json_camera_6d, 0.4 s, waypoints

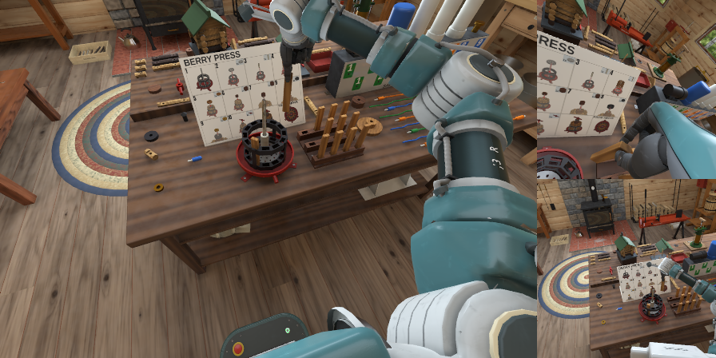R 57 -295 630, -1 58 82, 24 -79 56, 2, tips 15 34 124, 16 56 126, 7 45 63, -10 42 56, -22 42 51. Base. Camera 631, 0 -58 -82
{"arm": {"position": [0.057, -0.295, 0.630], "rotation": [-0.970, -0.200, 0.134, 0.241, -0.791, 0.563], "gripper": 0.002, "thumb": [0.015, 0.034, 0.124], "index": [0.016, 0.056, 0.126], "middle": [0.007, 0.045, 0.063], "ring": [-0.010, 0.042, 0.056], "little": [-0.022, 0.042, 0.051]}, "base": [0.000, 0.000, 0.000]}

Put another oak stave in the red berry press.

{"arm": {"position": [-0.048, -0.244, 0.595], "rotation": [-0.743, -0.547, 0.386, 0.669, -0.604, 0.433], "gripper": 0.000, "thumb": [0.017, 0.045, 0.121], "index": [0.018, 0.045, 0.122], "middle": [0.007, 0.045, 0.062], "ring": [-0.011, 0.042, 0.056], "little": [-0.021, 0.042, 0.051]}, "base": [0.000, 0.000, 0.000]}
